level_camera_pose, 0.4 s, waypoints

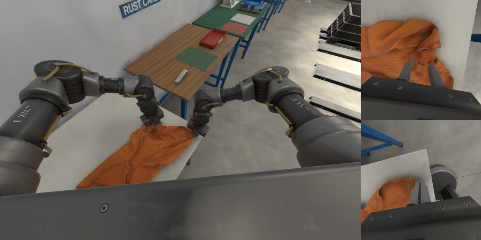R 95 691 326, 1 100 0, 83 0 -56, 3. L -145 635 359, -2 100 3, 81 0 59, 39. Base. Head -5 58. Camera 733, 0 85 53, 100 0 0
R524673332501600500583500444003 L464659340498600503581500559039 B500500500 E500500

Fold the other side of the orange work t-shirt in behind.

R524673332501600500583499444004 L465657345499600501594500535039
